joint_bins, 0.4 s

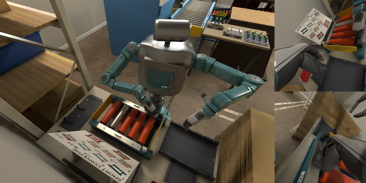R joints 56 33 -73 123 49 -65 12, 362 -6 73, 1 1 -100, 34 94 1, 7, tips 17 32 106, 20 62 108, 6 45 71. L joints 102 68 -87 115 93 -58 2, 479 241 247, 0 -1 -100, -71 70 -1, 20, tips 15 -29 125, 21 -64 125, 4 -64 125. Torso joints 306. Base. Camera 897 58 941, -62 -20 -76, -31 95 1

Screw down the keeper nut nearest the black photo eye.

128 128 128 128 128 128 128 0 126 132 128 131 122 127 128 128 128 128 128 128 128 128 128 128 53 128 128 128 128 128 128 128 128 128 128 128 128 128
